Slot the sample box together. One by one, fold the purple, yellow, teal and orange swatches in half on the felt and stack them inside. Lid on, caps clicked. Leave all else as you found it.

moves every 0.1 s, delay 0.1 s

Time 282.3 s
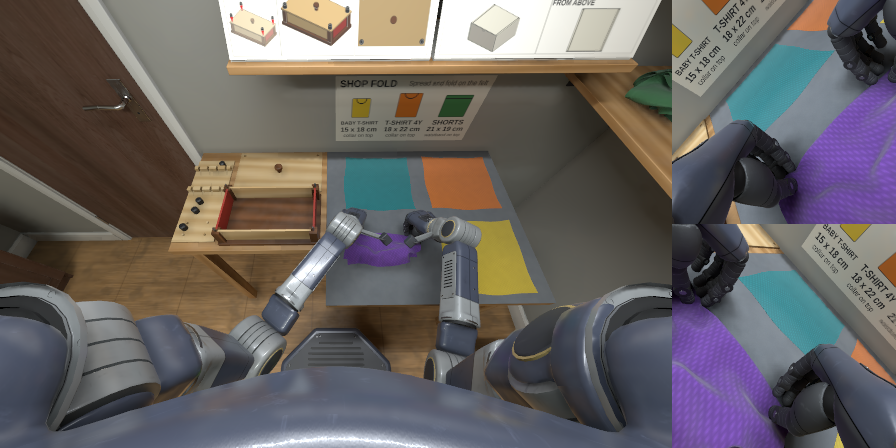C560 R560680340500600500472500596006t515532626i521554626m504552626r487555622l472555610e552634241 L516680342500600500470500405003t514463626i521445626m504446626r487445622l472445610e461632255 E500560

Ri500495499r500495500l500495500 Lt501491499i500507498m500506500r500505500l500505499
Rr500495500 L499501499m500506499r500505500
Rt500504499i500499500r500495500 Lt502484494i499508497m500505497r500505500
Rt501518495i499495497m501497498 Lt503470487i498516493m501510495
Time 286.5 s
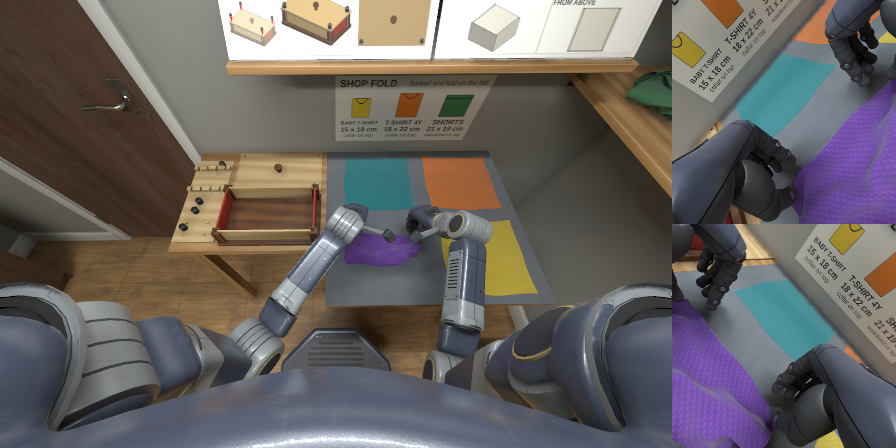C560 R559670337500600500472500596021t513527623i523563627m503563626r487563622l472564610e551634240 L516670339500600500470500405032t512477624i524431629m501428628r487433622l471429610e459632253 E500560

R500504494 L499504495t501502500
R500504494i499500499 L499504495t501500501m501500499r500496500
R499504494t501501500i499499499l500501500 L499504495i499500499
R499504495 L499504495
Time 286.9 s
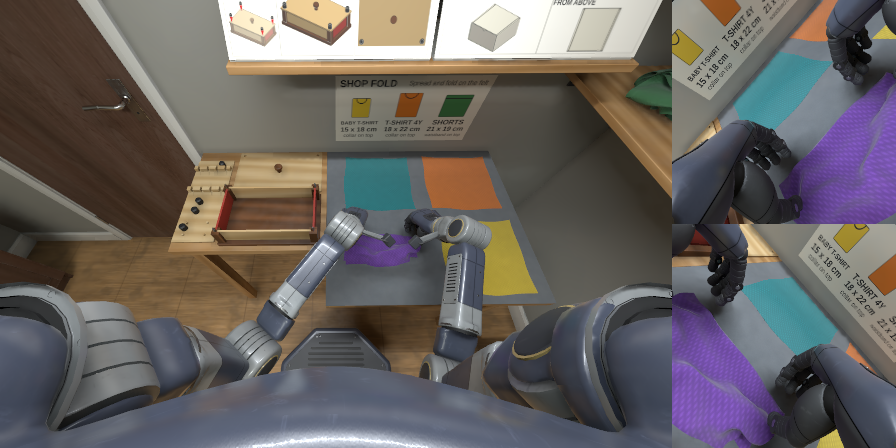C560 R560672335500600500472500596030t514524624i522570626m504568625r487569622l472570609e549634238 L516672337500600500469500405047t513485623i523423626m503422626r487423621l473421609e458633252 E500560

R499503495 L499504495t501499500i499500499m501501499
R499504495t500501501 L499504495t501499500
R500503495 L500503495
R500502496 L500502496
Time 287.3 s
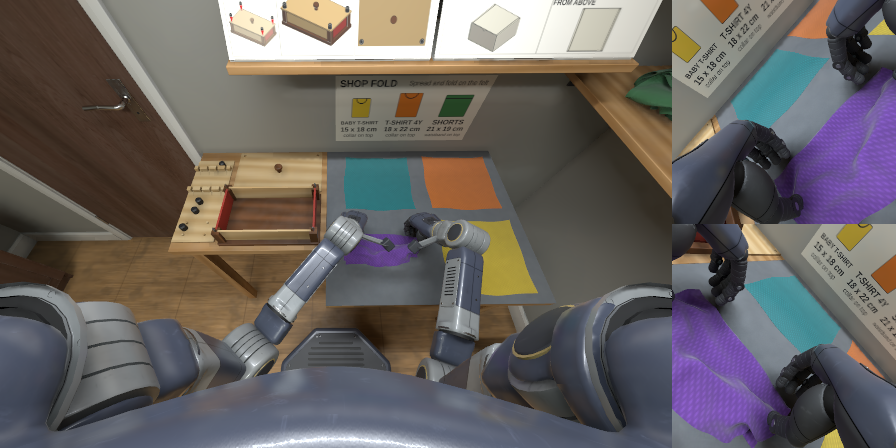C560 R559674334500600500472500596029t515525624i522569625m504568625r487569622l472571609e547633236 L515674335500600500470500405046t514484624i521423625m504423625r488422622l473421609e457633251 E500560

R499502497 L499502497
R499503498 L499503498
R500505499 L500505499
R500507499 L500506500
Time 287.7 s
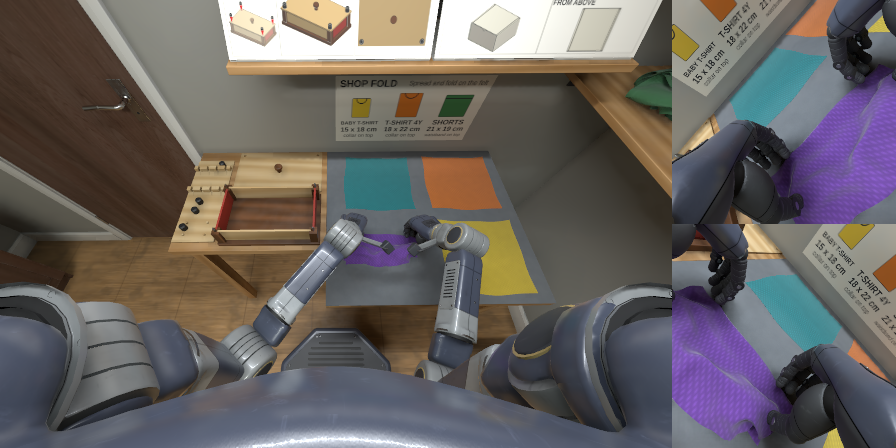C560 R559675333500600500472500596028t515525625i522569625m504568625r487569622l472571609e546633236 L515675334500600500470500405045t515483624i521423625m504423625r488422622l473421609e456633250 E500560

R500507499 L500507500
R499507499 L499508499
R499507499 L499507499
R499505499 L499505499
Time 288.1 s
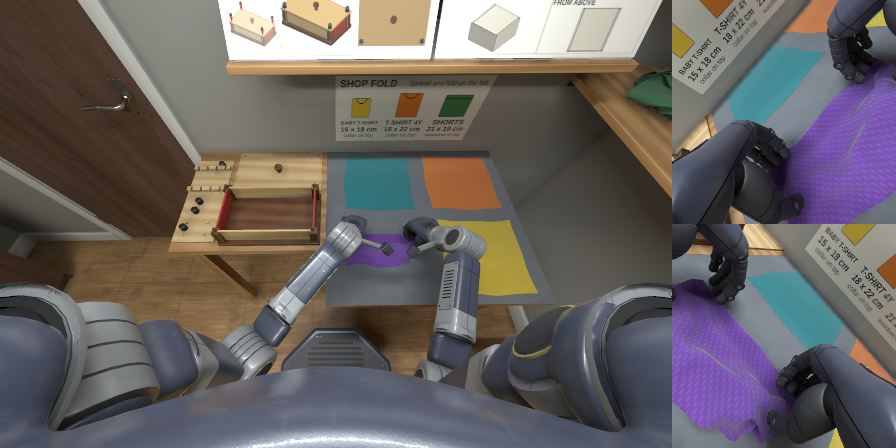C560 R559679332500600500472500596028t515525625i522569625m504568625r487569622l472571609e546633235 L516678334500600500469500405045t515483624i521423625m504423625r488422622l473421609e456633250 E500560

R500503500 L500503499
hold
Rt500500499
Li500501500
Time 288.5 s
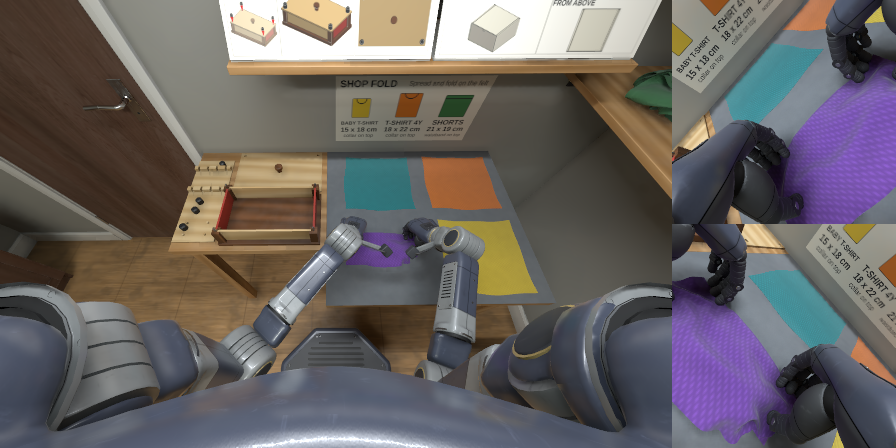C560 R560680333501600500472500596029t515525625i522569625m504568625r487569622l472571609e546633236 L516680334500600500470500405045t515483624i521423625m504423625r488422622l473421609e456633250 E500560

hold
R499502499500500500500t500501500 Li499501500
Ri499499500r501497500l500497500
Rt501511498i499494498m500497499r501494500l500494500 Lt500495500i500505500m500504500r500505500l500504500
Rt502524493i499487496m500494498
Rt504535487i499482494m501490497 Lm500504500r500505500
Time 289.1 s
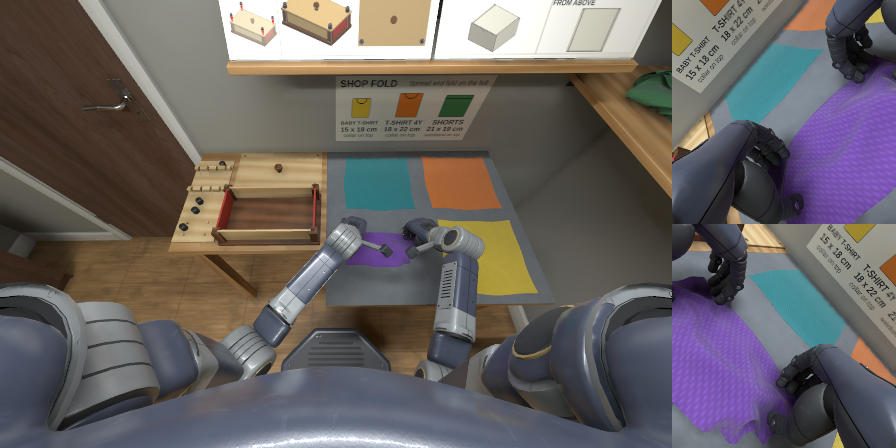C560 R560680333501600500472500596027t515525624i521567625m504568625r488566622l472568609e546633236 L516680334500600500469500405044t515483624i521423625m504424625r488423622l473422609e456633250 E500560

Ri500485495r500497500l500498500 Lt500496500i500505500m500504500r500505500l500504500
Ri500489496m500493498r500496500l500497500 Lt500496500i500505500m500504500r500505500l500504500
Rt502516492i500486496m500494499r500496500l500496500 Li500505500m500504500r500505500l500504500
Rt502517492m500494499r500496500l500496500 Lt500496500i500505500m500504500r500505500l500504500
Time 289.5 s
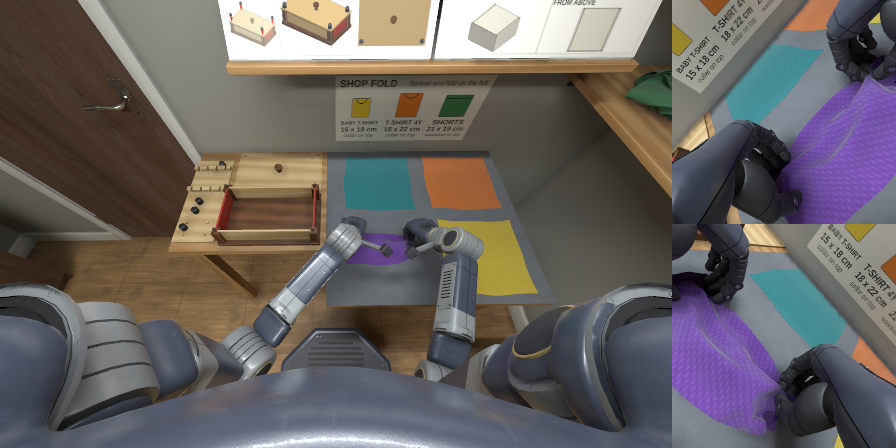C560 R559680333501600500472500596000t517545619i521559623m504560623r488562622l472564609e546633235 L516680334500600500470500405034t515478624i521428625m504430625r488430622l473427609e456633250 E500560

Ri499484495m500493498r500497500l500496500 Lt500496500i500506500m500504500r500505500l500505500
Rt502519491i499483494m500492498r500496500l500496500 Lt500496500i500506500m500504500r500505500
Rm500492497 Lt500496500i500507499m500504500r500505500l500505500
Rt503520490i499482493m501492497r500497500l500497500 L499501499t500495500i500507499m500504500r500505500l500505500
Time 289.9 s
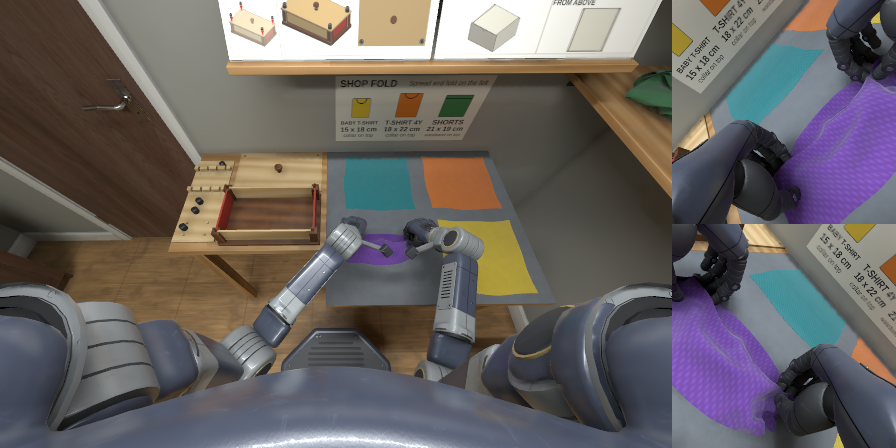C560 R559680333501600500472500596000t516545619i521558624m504558624r488557622l472559609e546633236 L516680334500600500470500405026t515474624i521432626m504434625r488436622l473432609e456633250 E500560

Rt503521489m501491497r500497500 Lt500495500i500507499m500504500r500505500l500505500
Ri498481493l501498500 Lt500495500i500505500m500504500r500506500l500506500
Rt502522488 Lt500494500i500505500m500504500r500506500l500506500
Rm500490496r500498500l500498500 Lt500493499i500505500m500504500r500506500l500506500
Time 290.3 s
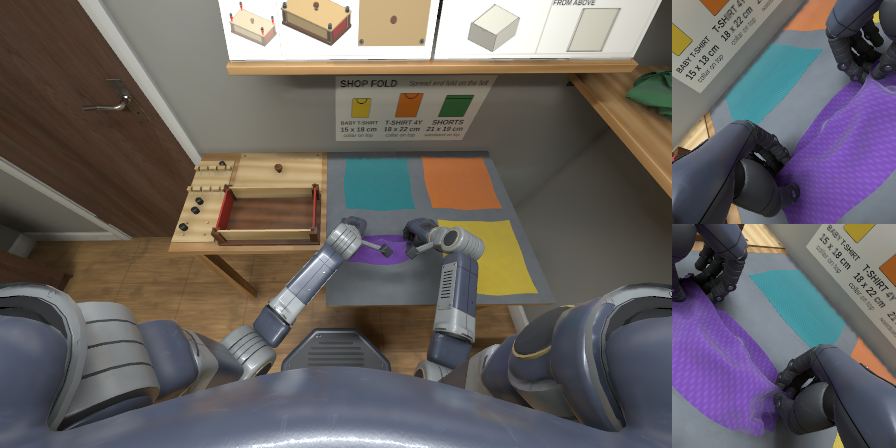C560 R560680333501600500472500596000t517546620i524558625m504557625r488554622l472556609e546633236 L516680334500600500469500405017t515471625i521439625m504439625r488442622l473438609e456633250 E500560

Rt502522489i495482492l500498500 Lt500493500i500506500m500504501r500506500l500506500
Ri495482492 Lt500493499i500506499m500504500r500506500l500506500
Rt503522489i496481492m501490496 Lt500494500i500507500m500505500r500505499l500506500
Rt504522488i498479491m501490495r500499500l500499500 Lt500493499i500507499m500506499l500505500
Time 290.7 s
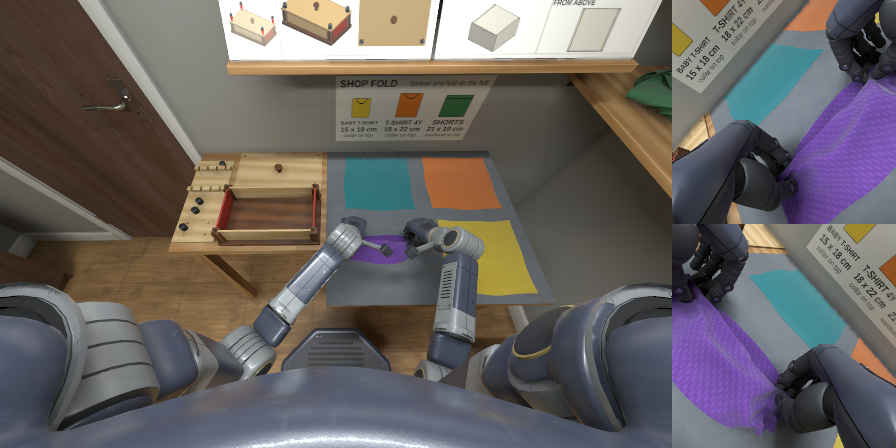C560 R559680333500600500472500596000t515547620i521558625m504556625r488552622l472554609e546633236 L516680334500600500470500405006t515465625i521443626m504444626r488450622l472446610e456633250 E500560

Rt504523488m501489495r500498500 Li499508499m500505500
Rl500498500 Lt500493500i499508498m500506500r500501500
Ri491484493 Lt500496499i499504499m500506500
Rm501489495 Lt501487496i499508497m500504498
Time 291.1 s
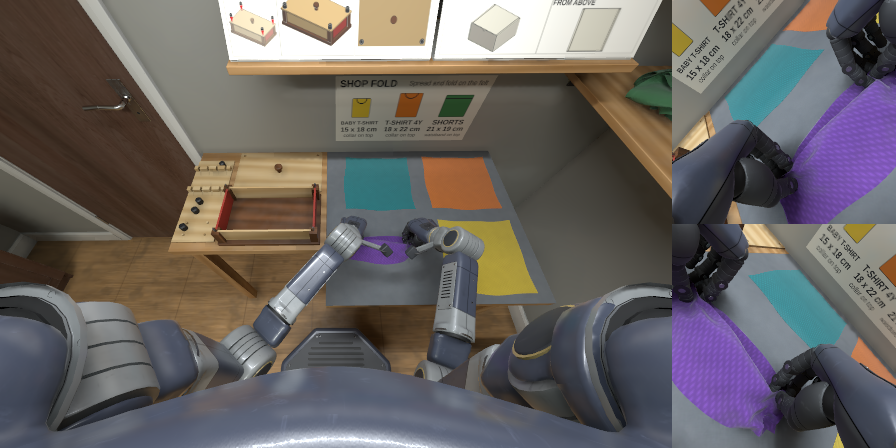C560 R559680333501600500472500596000t516549620i529552624m504556625r488550622l472553609e546633236 L516680334500600500470500405002t515464626i521447626m504448626r487452621l472451610e456633250 E500560

Ri493483492r500499499 Lt503472489i498515494m501508495
Rt507521488i500481491m501488495 Lt505460481i498522490m501511493
Rl500499500 Lt505458478i498524488m501513493
Rt506522488i495483492
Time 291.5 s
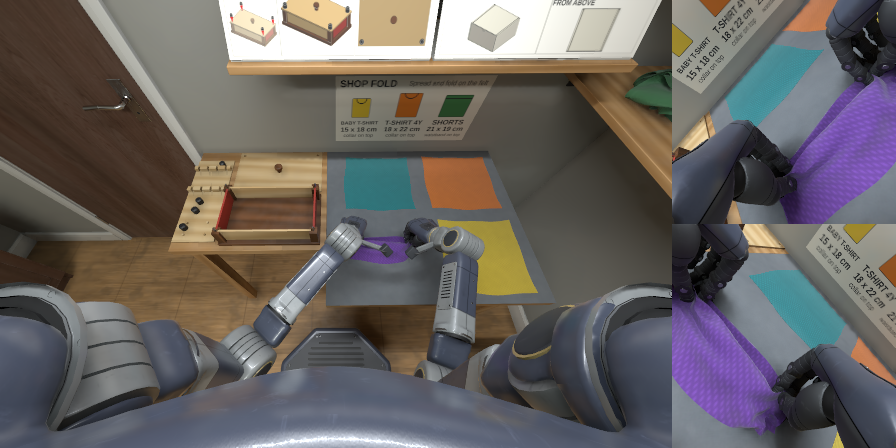C560 R560680333501600500472500596000t513549620i525553625m504557626r488549621l472551609e546633236 L516680334500600500469500405000t514463626i519448626m504449626r487453622l472451610e456633250 E500560

R500502499m501487494 Li498524489
Ri497482492
Ri499481491r500499500
hold
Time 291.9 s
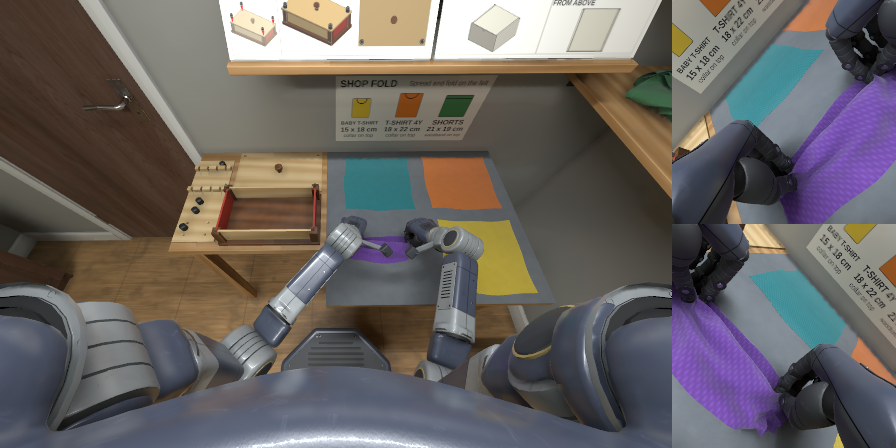C560 R559680333501600500472500596000t511550620i520554625m503557626r488549621l472551609e546633236 L516680335500600500469500405000t515463626i522449626m501449626r487453622l472451610e456633250 E500560

hold
R501498499 L499498498
R501494498 L499493498
R501488498 L499488498
R500483498 L499483497
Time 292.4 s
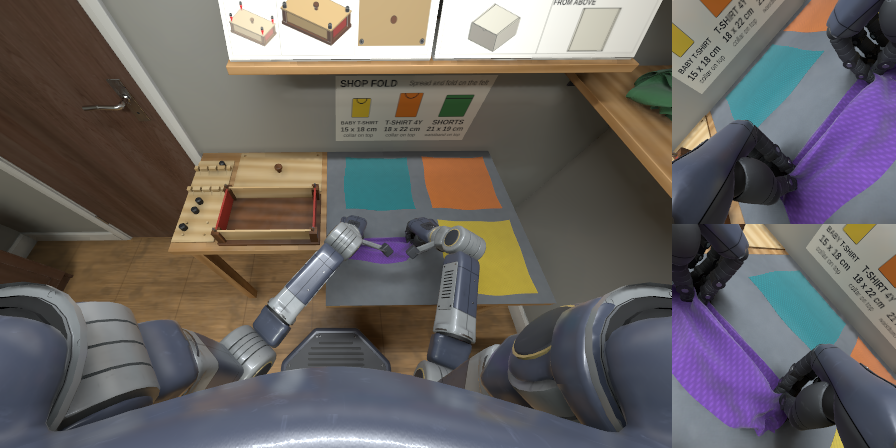C560 R559678332501600500472500596000t511550620i520554625m503557626r488548621l472551609e546633235 L515678334500600500470500405000t515463626i522449626m501449626r487453622l472451610e456633250 E500560

R499481497 L500481496
R499481497 L500481496
R500482498 L500482497
R500482498 L499482498
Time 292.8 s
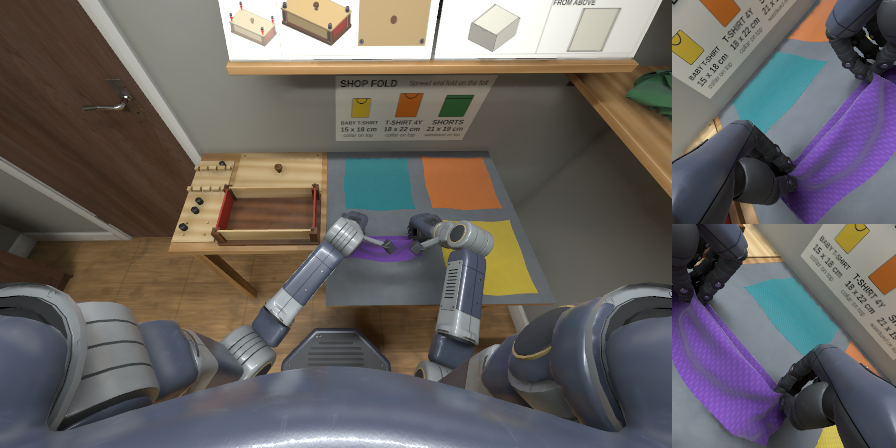C560 R559670332501600500472500596000t511550620i520554625m503557626r488548621l472551609e546633236 L515670333500600500470500405000t515463626i522449626m501449626r487453622l472451610e456633250 E500560

R500482498 L499482497
R500482497 L499482497
R500482497 L500482497
R500481498 L499482497
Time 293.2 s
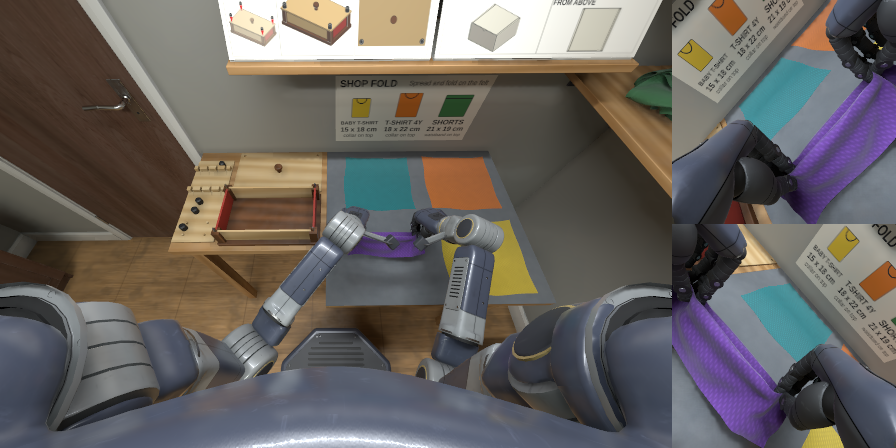C560 R560663331501600500472500596000t511550620i520554625m503557626r488548621l472551609e547633236 L515662332500600500470500405000t515463626i522449626m501449626r487453622l472451610e457633250 E500560

R499482498 L499482497
R499483497 L500483497
R500486498 L500486497
R500489498 L499489498
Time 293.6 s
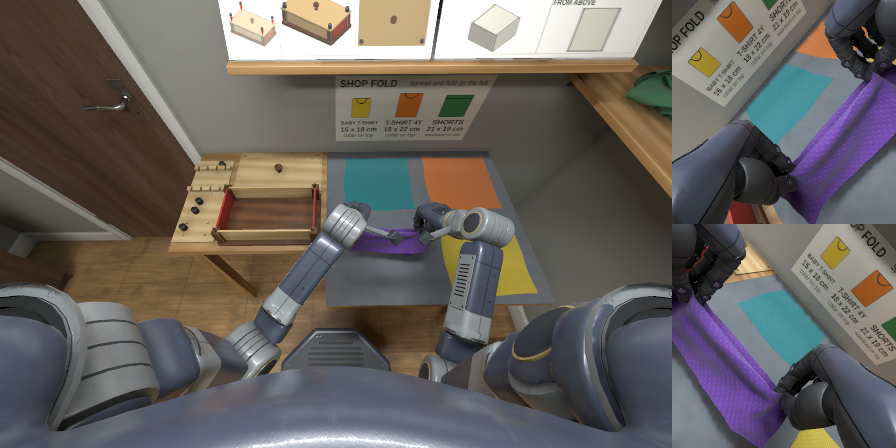C560 R560655330501600500472500596000t511550620i520554625m503557626r488548621l472551609e549634238 L516655331500600500470500405000t515463626i522449626m501449626r487453622l472451610e458633252 E500560

hold
R499498499 L499498499
hold
hold
hold
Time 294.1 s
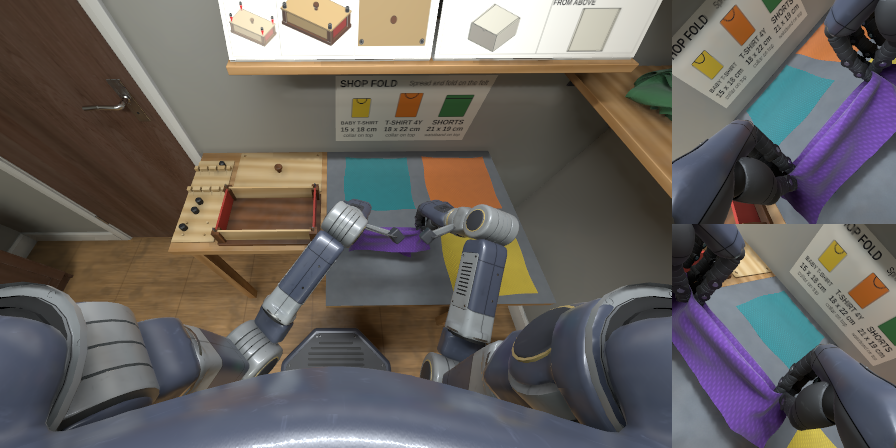C560 R559653330501600500472500596000t511550620i520554625m503557626r488548621l472551609e550634239 L515653330500600500470500405000t515463626i522449626m501449626r487453622l472451610e459632252 E500560

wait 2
R500496498 L499496498
R500492496 L499492497
R500488495 L500488495
R500485494 L499485494
R500483494 L499483493
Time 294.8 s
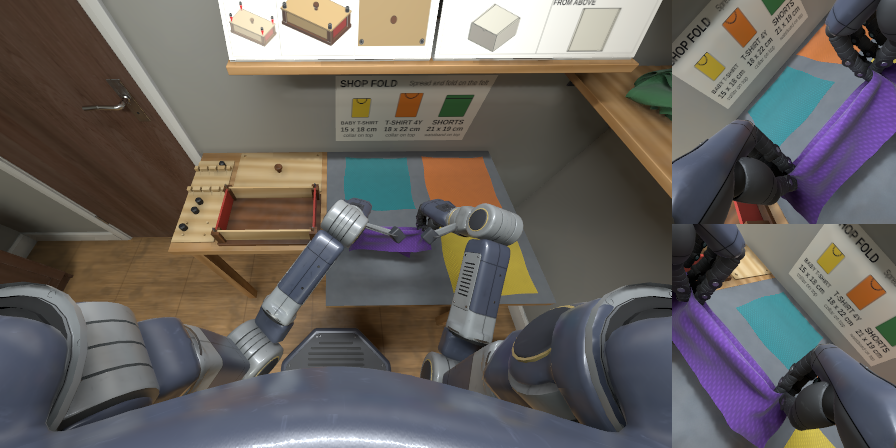C560 R560650329501600500472500596000t511550620i520554625m503557626r488548621l472551609e550634239 L515650329500600500470500405000t515463626i522449626m501449626r487453622l472451610e459632252 E500560

R499484494 L499484493
R499487495 L499487495
R500491496 L499491496
R500495497
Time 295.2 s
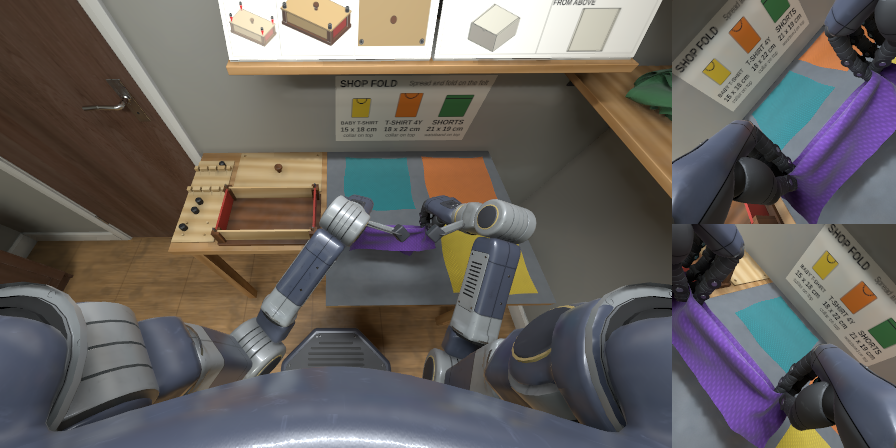C560 R560644327501600500472500596000t511550620i520554625m503557626r488548621l472551609e552634241 L515644327500600500469500405000t515463626i522449626m501449626r487453622l472451610e460632253 E500560

L499498499
hold
hold
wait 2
R502500496 L502501496
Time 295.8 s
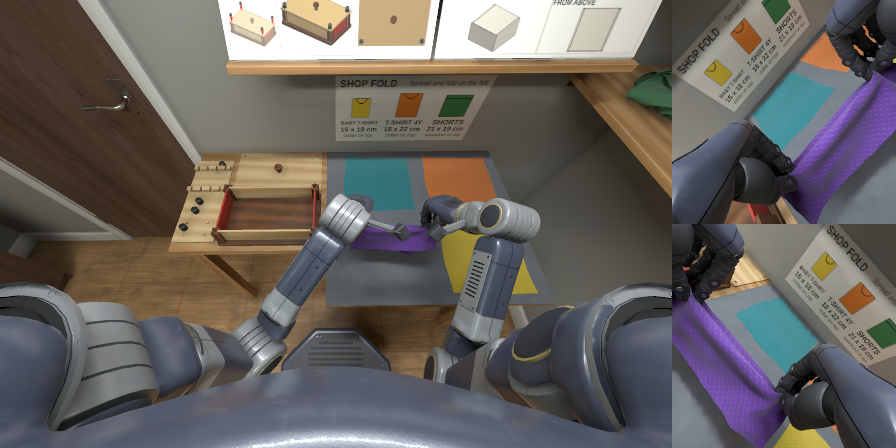C560 R560643326500600500472500596000t511550620i520554625m503557626r488548621l472551609e552634241 L515642327500600500470500405000t515463626i522449626m501449626r487453622l472451610e461632254 E500560

R505502493 L505502493
R508503490 L507504489
R510504487 L510505487
R511505486 L511505486
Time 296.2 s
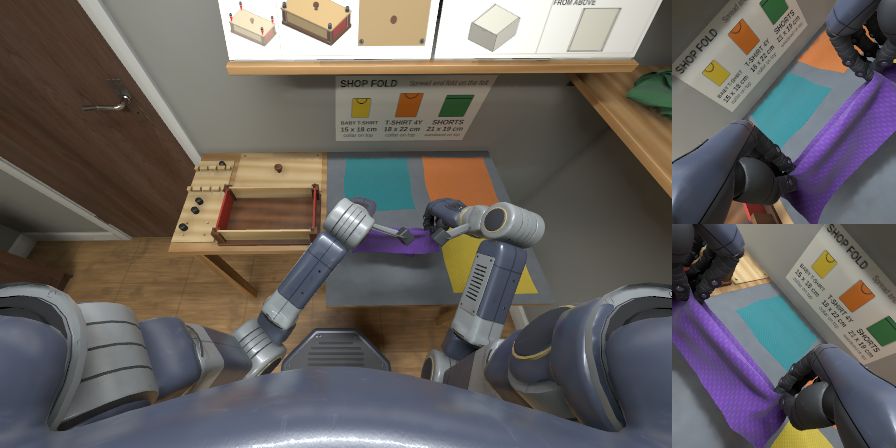C560 R562644324501600500472500596000t511550620i520554625m503557626r488548621l472551609e550634239 L517643324500600500470500405000t515463626i522449626m501449626r487453622l472451610e460632253 E500560

R511505486 L511505486
R510506488 L509506487
R508507490 L508507489
R505510492 L506510493
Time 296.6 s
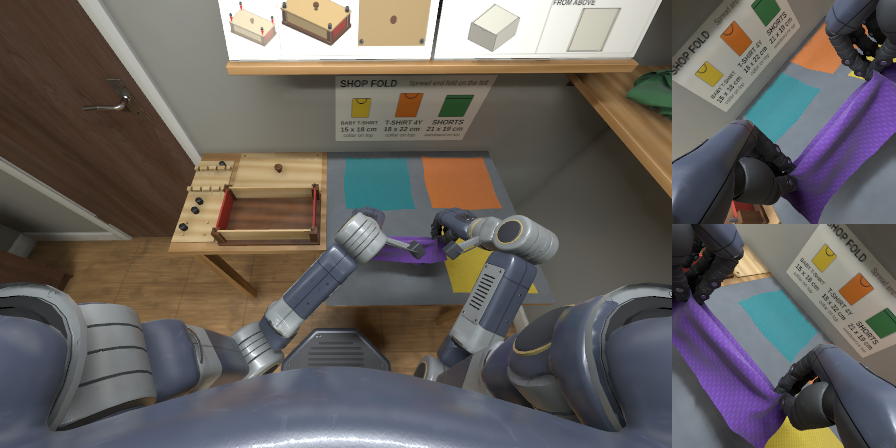C560 R567646318500600500472500596000t511550620i520554625m503557626r488548621l472551609e545633237 L522646319500600500470500405000t515463626i522449626m501449626r487453622l472451610e460632252 E500560

R503513495 L502513496
R500515499 L499515498
R498516501 L497516501
R495514503 L495514504
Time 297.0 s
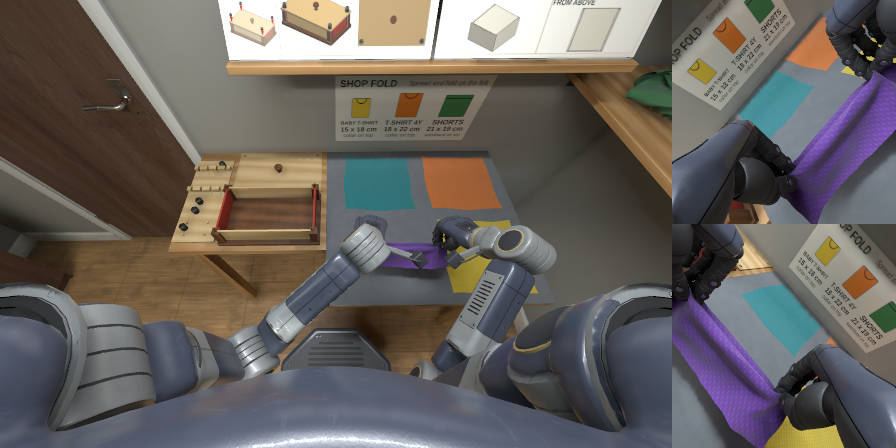C560 R568652317500600500472500596000t511550620i520554625m503557626r488548621l472551609e542633234 L524652317500600500470500405000t515463626i522449626m501449626r487453622l472451610e458633250 E500560

R493512506 L493512506
R491510508 L490510508
R489507510 L488508510
R487506511i500480491 L488506511
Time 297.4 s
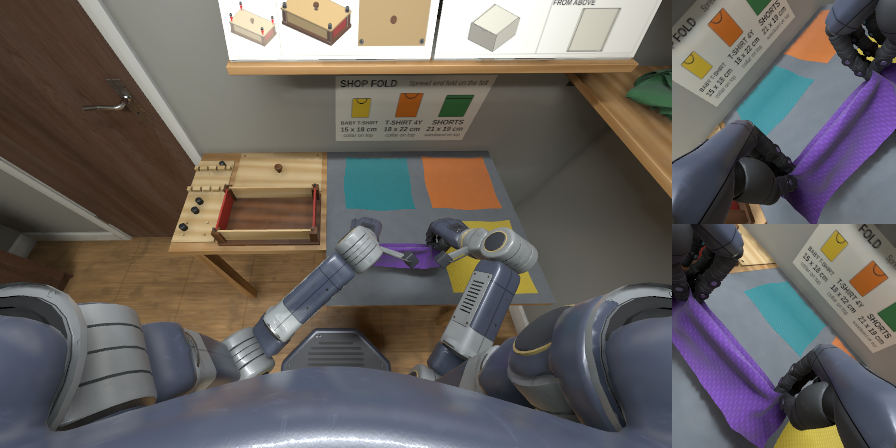C560 R566658319501600500472501596000t511550620i520554625m503557626r488548621l472551609e541632233 L521657320500600500469500405000t515463626i522449626m501449626r487453622l472451610e455633249 E500560

R488506511 L488506511
R490508511 L490508511
R493509511t508523487m501486493l500499500 L492509511
R495510511 L495511511
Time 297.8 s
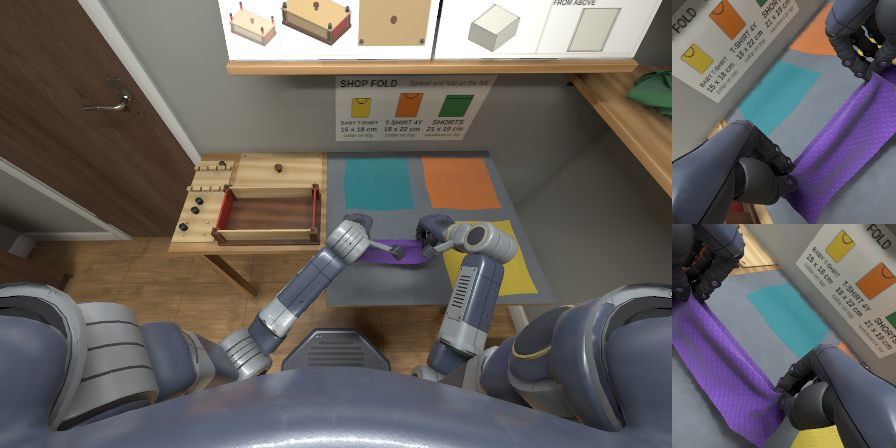C560 R561661325501600500472501596000t511549620i520554625m503557627r488548621l472551609e543633233 L516661325500600500470500405000t515463626i522449626m501449626r487453622l472451610e454633249 E500560

R497511511 L497512511
R498513511 L498513511
R499513510 L499513510
R499513510 L499513510
